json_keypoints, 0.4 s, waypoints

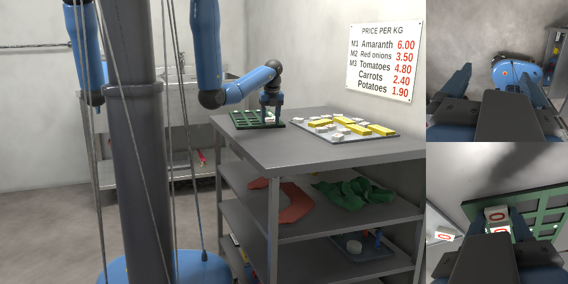R 325 -456 855, 17 2 -98, -11 99 0, 50. L 450 293 883, 0 0 -100, 0 -100 0, 94. Base. Camera -1142 -297 1216, 95 6 -30, 5 -100 -3
{"right": {"points": [303.6, -458.3, 973.2, 328.5, -490.8, 855.0, 320.7, -420.9, 855.1]}, "left": {"points": [449.8, 293.3, 1002.5, 449.8, 236.3, 882.6, 449.7, 350.3, 882.5]}, "base": [0.0, 0.0, 0.000]}

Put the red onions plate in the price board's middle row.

{"right": {"points": [303.7, -458.2, 977.9, 328.5, -489.1, 859.8, 321.0, -422.5, 859.8]}, "left": {"points": [449.7, 293.3, 1002.6, 449.7, 236.2, 882.6, 449.7, 350.2, 882.5]}, "base": [-0.1, 0.0, 0.000]}
